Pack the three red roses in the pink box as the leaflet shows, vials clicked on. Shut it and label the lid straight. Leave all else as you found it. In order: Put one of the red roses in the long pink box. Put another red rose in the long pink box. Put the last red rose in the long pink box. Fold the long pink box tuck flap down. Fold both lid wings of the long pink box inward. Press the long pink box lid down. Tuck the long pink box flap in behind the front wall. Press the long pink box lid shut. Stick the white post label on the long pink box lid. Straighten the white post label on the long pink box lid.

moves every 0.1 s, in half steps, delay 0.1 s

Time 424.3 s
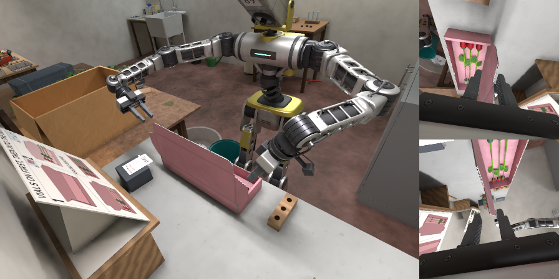C538 R430615438564550442567501575030e446581520 L523626362456587521434485427030e611582385

R523516481
R525520477
R527522475
R525520477
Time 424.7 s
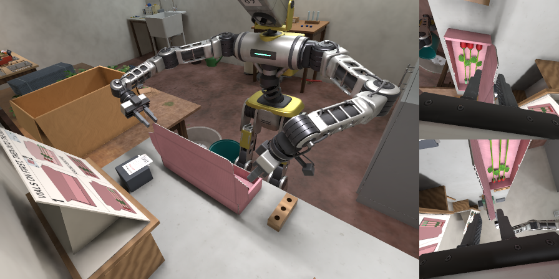C538 R435619434564550442566501575030e446583520 L523626362456587521434485427030e611582385

R518514482
R512508488
R508506492500502500470
hold
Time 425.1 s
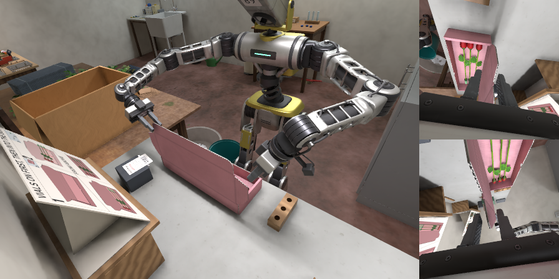C538 R439622430564550442567501574028e447584519 L523626362456587521434485427030e611582385

hold
hold
R500500502498500502500
R502500504494500506500
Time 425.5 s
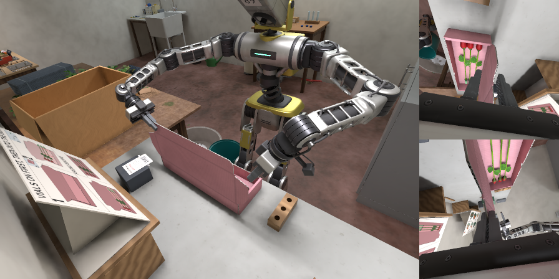C538 R439622431564550442567501574002e446584520 L523626362456587521434485427030e611582385

R506502506486500512500
R510504512473500523500
R516508518461500535500e498504582
R519512525449500545500
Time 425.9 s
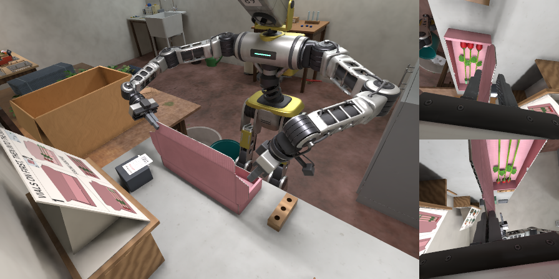C538 R441622433555548432565526572002e446584532 L523626362456587521434485427030e611582385

R523514529441500552500
R523518529439500556500
R521522527439500556500
R519522525441500552500
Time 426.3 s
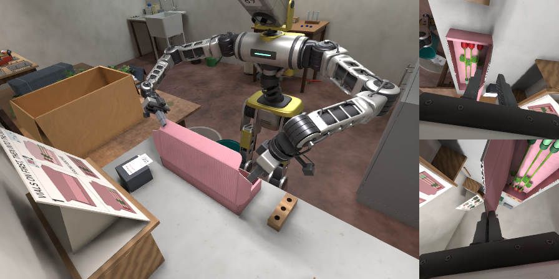C538 R447625439539533414544576548002e450590552 L523626362456587521434485427030e611582385

R517522522445500551500
R516522518449500547500
R514522516451500545500
R510522512451500543500 L500500500
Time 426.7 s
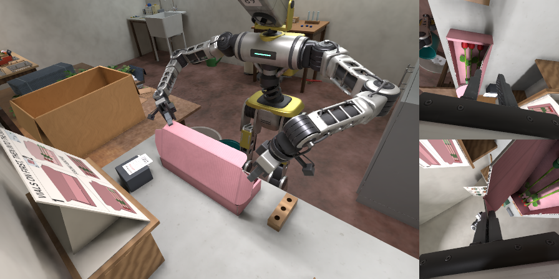C538 R451629444531510406512598514002e455600560 L523626362456587521434485427030e611582385

R508520508453500543500
R504518506455500541500e522556489
R502518504457500537500
R500514502463500533500
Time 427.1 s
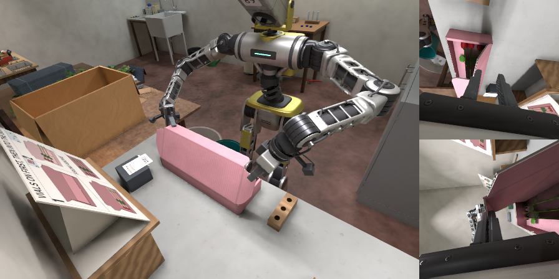C538 R452633445533488406483597481002e460612558 L523626362456587521434485427030e611582385

R500512502469502527500
R500510500475502521500
R500506500484502514500
R498502498496502502500
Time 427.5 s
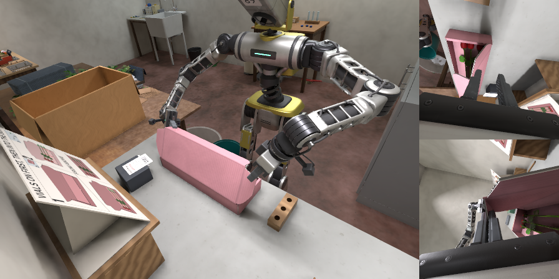C538 R452635446536477409469588465002e463619554 L523626362456587521434485427030e611582385

R498498498508502492500
R496490496521500481500
R494486494531500471500
R492482492541500463500
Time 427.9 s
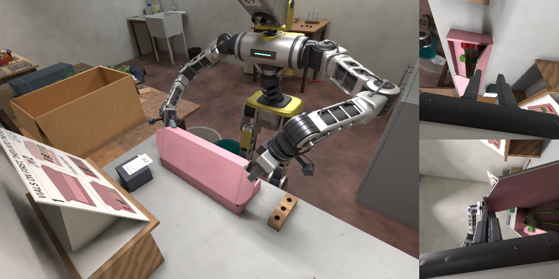C538 R451633444532486406482596480002e460613557 L523626362456587521434485427030e611582385

R492480490549498455500
R488478486553498451500
R486480484551498453500
R486482486545500457500
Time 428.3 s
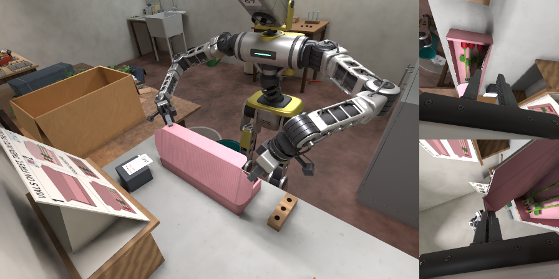C538 R449628441532513406517597519002e454599558 L523626362456587521434485427030e611582385

R488486488539500463500
R490490492529500475500
R492494494518500484528
R496498498508500492500
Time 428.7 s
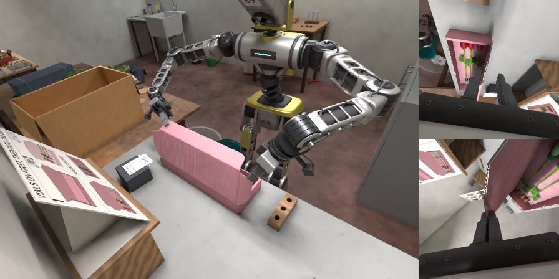C538 R447626439536527411535585540020e451592554 L523626362456587521434485427030e611582385

hold
R500498500500500498500
hold
hold
